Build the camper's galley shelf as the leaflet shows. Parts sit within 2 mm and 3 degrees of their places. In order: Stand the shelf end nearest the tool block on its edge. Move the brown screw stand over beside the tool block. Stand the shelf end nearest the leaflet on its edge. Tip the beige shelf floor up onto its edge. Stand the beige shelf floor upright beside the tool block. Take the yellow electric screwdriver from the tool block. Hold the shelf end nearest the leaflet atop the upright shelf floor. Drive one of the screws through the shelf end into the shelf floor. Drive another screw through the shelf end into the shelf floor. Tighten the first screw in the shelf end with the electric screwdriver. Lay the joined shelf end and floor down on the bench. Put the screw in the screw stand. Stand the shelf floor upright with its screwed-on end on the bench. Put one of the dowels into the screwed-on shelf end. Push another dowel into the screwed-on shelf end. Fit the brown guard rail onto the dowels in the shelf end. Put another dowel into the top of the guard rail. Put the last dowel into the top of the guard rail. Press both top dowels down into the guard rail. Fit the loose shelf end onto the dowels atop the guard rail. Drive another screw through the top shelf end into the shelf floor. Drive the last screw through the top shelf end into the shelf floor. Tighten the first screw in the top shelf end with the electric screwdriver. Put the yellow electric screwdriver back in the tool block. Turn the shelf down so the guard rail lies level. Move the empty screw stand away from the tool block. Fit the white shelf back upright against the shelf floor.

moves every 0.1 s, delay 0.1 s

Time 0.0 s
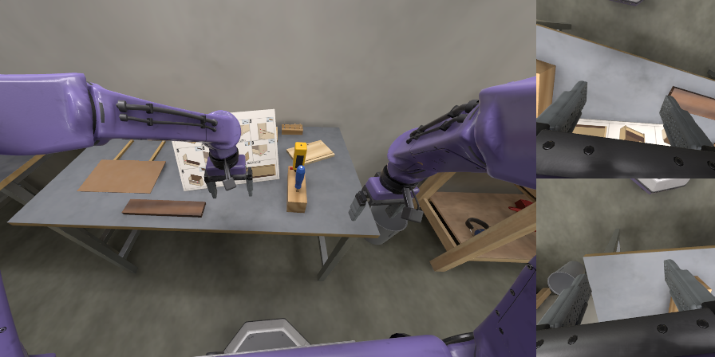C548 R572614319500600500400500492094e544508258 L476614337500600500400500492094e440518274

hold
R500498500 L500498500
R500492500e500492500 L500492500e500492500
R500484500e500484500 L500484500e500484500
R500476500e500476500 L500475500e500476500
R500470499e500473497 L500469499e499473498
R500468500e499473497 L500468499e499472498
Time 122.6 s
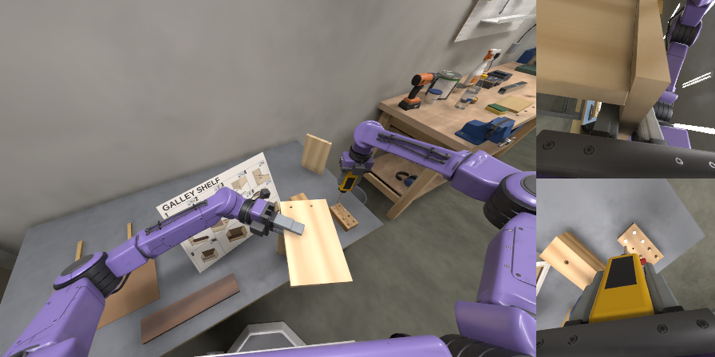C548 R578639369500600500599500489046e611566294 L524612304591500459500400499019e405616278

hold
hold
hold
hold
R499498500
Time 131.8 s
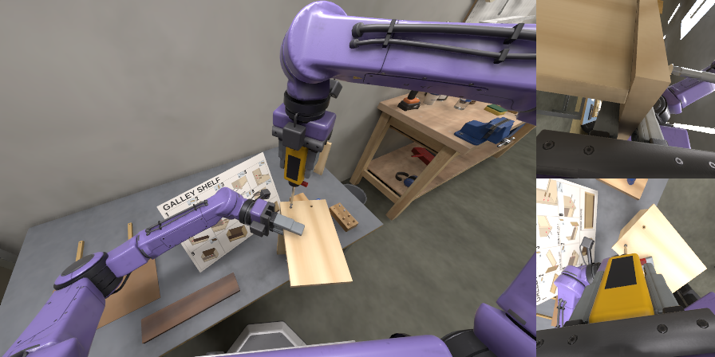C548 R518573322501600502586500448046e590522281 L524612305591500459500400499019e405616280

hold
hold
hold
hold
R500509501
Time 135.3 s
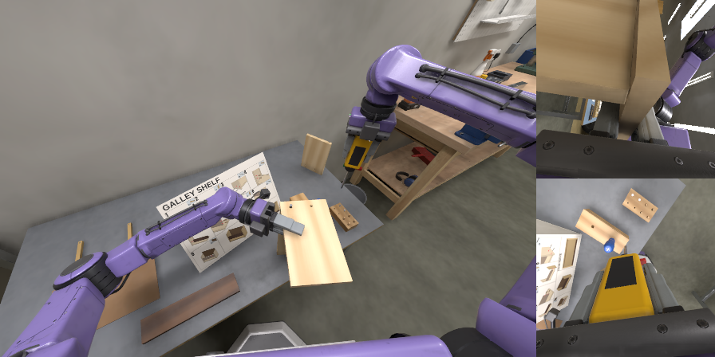C548 R565592352500600500594500465046e613545283 L524612304591500459500400499019e405616279

R526554517501494500500
R526553516501495500500
R526553516500495500500
R526553516500495500500
R526554517500495500500
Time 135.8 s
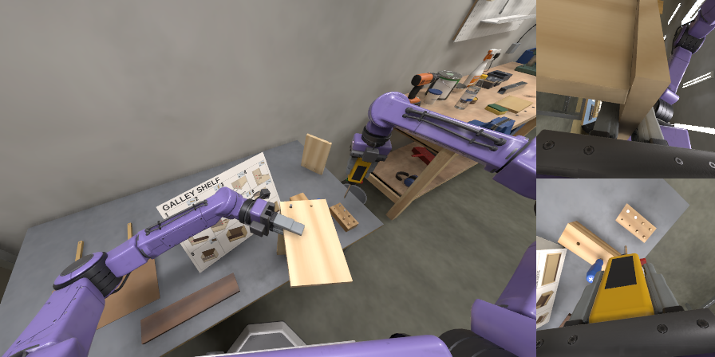C548 R576616359500600500596500473046e617557285 L524612304591500459500400499019e405616279

R526554517501495500500e500525508
R525550516501495500500
R517535511501496500500
R509517506
hold
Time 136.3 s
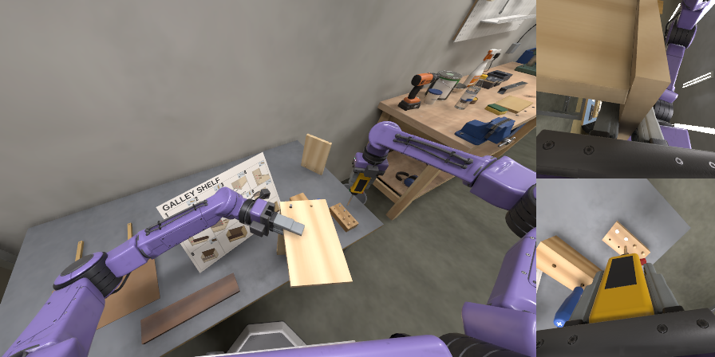C548 R588639365500600499598500480046e616566289 L524612304591500459500400499019e405616279

hold
hold
hold
hold
R499499501
R498499501
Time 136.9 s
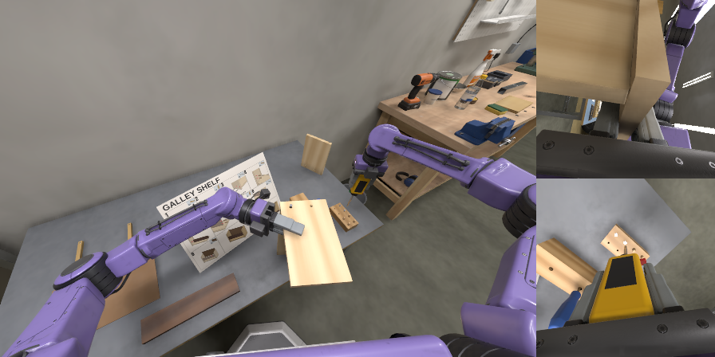C548 R588640366500600500598500481046e616567289 L524612304591500459500400499019e405616279

hold
R499499500
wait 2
R500507499
R501514499
R501518499
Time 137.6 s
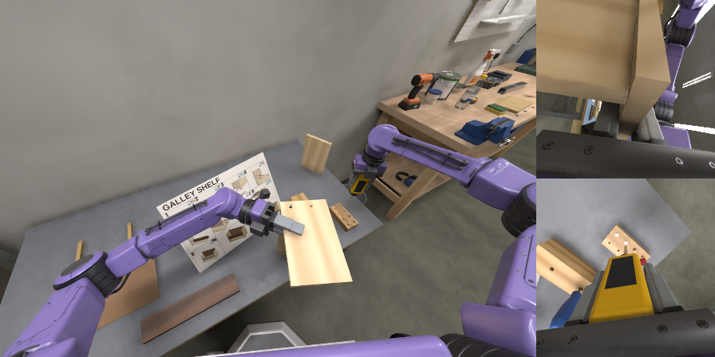C548 R588640366500600500598500481046e616567289 L524612304591500459500400499019e405616279

R500515499501500500500
R500512499
R500509499
R500506500
hold
